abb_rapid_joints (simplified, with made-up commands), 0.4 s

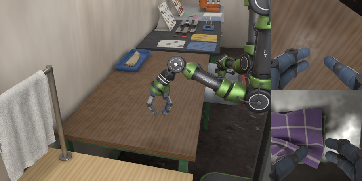R joints 66 -21 98 -31 -36 -137, 173 -527 775, 0 -13 -99, 0 99 -13, 27, tips 0 -23 145, 12 21 146, -12 21 146. L joints -5 -11 123 -19 -77 -152, 441 224 963, 0 0 -100, 91 42 0, 22, tips 0 20 145, 12 -19 146, -12 -19 147. Torso joints 723. Base. Camera 224 1233 1585, 28 -85 -45, -96 -30 -3
T_ROB_R: MoveAbsJ [65.7,-20.8,97.8,-31.2,-36.4,-137.1], v10, fine, tool0;
T_ROB_R: g_MoveTo 26.6;
T_ROB_R: Set_thumb [0.0,-22.6,145.0];
T_ROB_R: Set_index [11.5,21.2,146.2];
T_ROB_R: Set_middle [-11.5,20.9,146.5];
T_ROB_L: MoveAbsJ [-5.0,-10.9,123.5,-19.1,-77.1,-151.6], v10, fine, tool0;
T_ROB_L: g_MoveTo 22.3;
T_ROB_L: Set_thumb [0.0,20.2,145.4];
T_ROB_L: Set_index [11.5,-18.9,146.4];
T_ROB_L: Set_middle [-11.5,-19.5,146.7];
Set_torso [723.2];
Set_base [0.0,0.0,0.0];

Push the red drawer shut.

T_ROB_R: MoveAbsJ [71.3,-16.7,107.3,-16.1,-51.3,-155.8], v200, fine, tool0;
T_ROB_R: g_MoveTo 26.9;
T_ROB_R: Set_thumb [0.0,-22.4,145.5];
T_ROB_R: Set_index [11.5,21.1,146.8];
T_ROB_R: Set_middle [-11.5,21.2,146.8];
T_ROB_L: g_MoveTo 22.5;
T_ROB_L: Set_thumb [0.0,20.0,145.4];
T_ROB_L: Set_index [11.5,-19.3,146.7];
T_ROB_L: Set_middle [-11.5,-20.0,146.9];
Set_base [0.0,-0.1,0.0];
